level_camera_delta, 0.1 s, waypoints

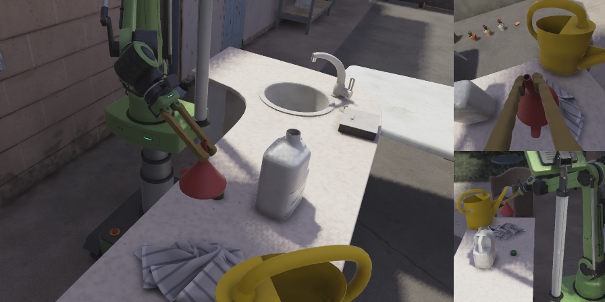R -5 496 718, 68 57 -45, -56 0 -83, 13. Camera 823, 5 56 83, 100 -9 0

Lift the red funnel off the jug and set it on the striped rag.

R510567451500499501494
